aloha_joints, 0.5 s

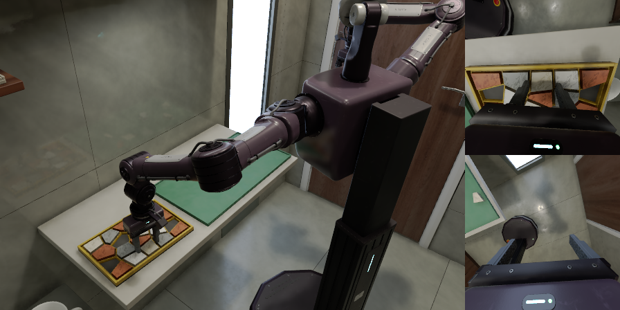R joints 7 133 6 122 -75 42 128, 355 -365 313, 0 0 -100, 0 -100 0, 110. L joints 75 113 -101 99 -65 2 83, 216 600 31, 0 0 -100, -14 99 0, 54. Torso joints 752. Base. Camera -572 862 908, 67 -48 -56, -56 -82 3
[1.315, 1.980, -1.761, 1.728, -1.134, 0.034, 1.454, 0.49, 0.123, 2.314, 0.109, 2.136, -1.309, 0.741, 2.234, 1.00, 0.752, 0.000, 0.000, 0.000]

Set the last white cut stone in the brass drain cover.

[1.305, 1.998, -1.671, 1.840, -1.212, 0.016, 1.433, 0.44, 0.121, 2.314, 0.109, 2.135, -1.308, 0.741, 2.233, 1.00, 0.752, 0.000, 0.000, 0.000]
